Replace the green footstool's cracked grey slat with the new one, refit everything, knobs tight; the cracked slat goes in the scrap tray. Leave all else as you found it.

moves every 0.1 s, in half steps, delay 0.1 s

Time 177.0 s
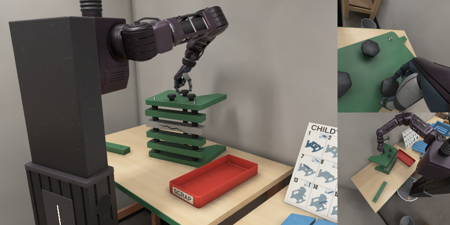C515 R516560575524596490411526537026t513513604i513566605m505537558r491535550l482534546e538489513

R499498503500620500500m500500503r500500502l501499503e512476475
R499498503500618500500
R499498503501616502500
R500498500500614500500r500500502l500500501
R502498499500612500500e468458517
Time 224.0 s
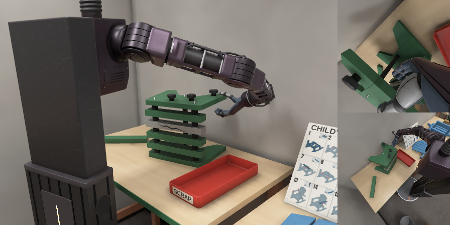C515 R552571550421480558487598516062t512502605i518576605m503577605r489577602l477578591e551528471

hold
hold
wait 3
R498496501
hold
R497498499
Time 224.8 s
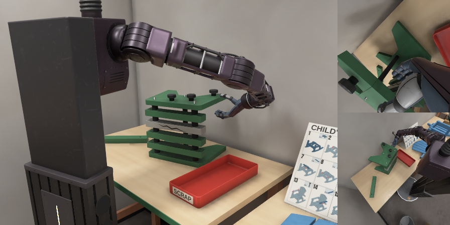C515 R552571550421480558487598516062t512502605i518576605m503577605r489577602l477578591e551529471

hold
hold
R482498510
R468498520
R453498527e498510497
R448500531
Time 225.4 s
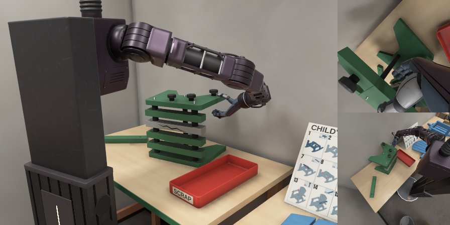C515 R549571552421480558487598516062t512502605i518576605m503577605r489577602l477578591e551529471

R447500532
R452498529e495514503
R460498523
R470498516
R481498511
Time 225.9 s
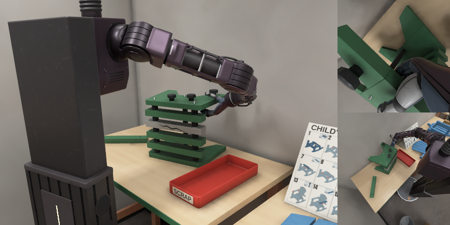C515 R537571559421480558487598516062t512502605i518576605m503577605r489577602l477578591e549532471

hold
hold
hold
Rt500498500i500494500m500495500r500495500l500495501
Rl500495501
Rt500499500i500495500m500495500r500495500l500495500
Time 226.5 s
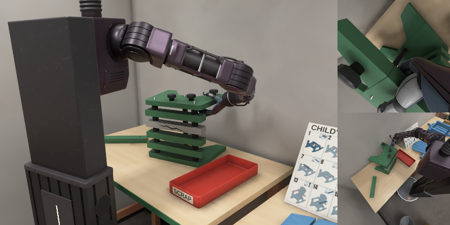C515 R536571560421480558487598516060t512501605i518573605m503574605r489574602l477574592e549532472

Rt500499500i500495500m500495500r500495500l499499499
Ri500495500m500495500r500495500l499501499
Rt500499500i500495500m500495500r500495500l499502498
Ri500495500m500495500r500495500
Rt500499500i500495500m500495500r500495500
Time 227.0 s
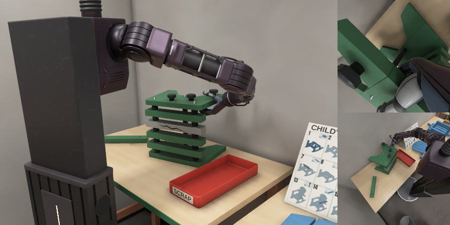C515 R536571560421480558487598516054t512500605i518566605m503567605r489567602l477569593e549532472

Ri500495500m500495500r500495500l500497499
Ri500495500m500495500r500495500l500494500
Rt500499500i500495500m500495500r500495500l500494500
Ri500495500m500495500r500495500l500494500
Ri500495500m500495500r500495500l500494500
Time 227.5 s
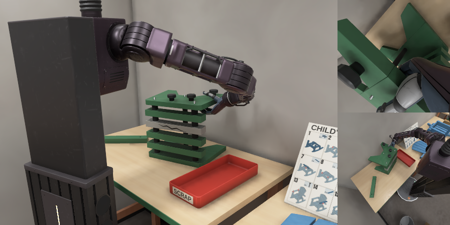C515 R536571560421480558487598516048t512498605i518558605m503559605r489559602l477564591e549532472

Rt501499500i500495500m500494500r500495500l500494500
Ri500495500m500494500r500494500l500495500
Ri500495500m500494500r500494500l500495500
Ri500499500m500494500r500494500l500495500
Rt500509501i500495498m500498498r500495500l500491500
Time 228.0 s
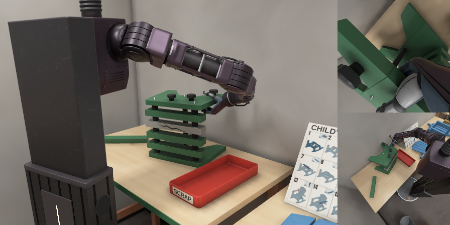C515 R536571560421480558487598516042t513497605i518552606m503551606r489550602l477556591e549532472

Rt501528500i499487495m501494496r501496499
Rt502544494i499479490m501490494r501493497
Rt502541491i499477488m501487493r501490496
R496496501501498502500t502531489i499474488m501483493l500497500
Rt502532484i497464484m502475491l500492500
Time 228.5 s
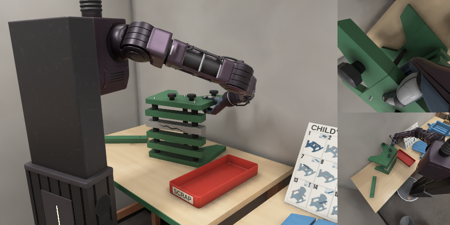C515 R536572560421481558488598516017t514521605i517550605m503550605r489549603l477548591e549532472

R494496499
Ri496464481m504475489r502489495l501499500
Ri495465480l502498499
hold
hold
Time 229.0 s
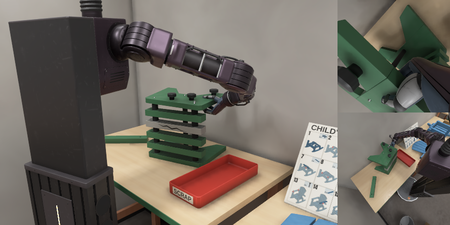C515 R536572560420483558489598515016t513516604i518545606m503545607r489544602l477543592e550532472

R494490499
R494484499
R494482499i495469481m502479486r501493497l500499500
R494482499
R494482499
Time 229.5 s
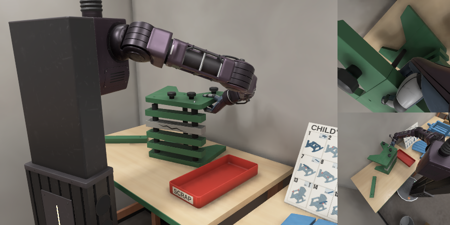C515 R536570560420483558490598515016t513515604i518544606m503544607r489544602l477543592e550531471

R494480499
R494478499503500508500
R494478499
R494480499504498509500
R496482498
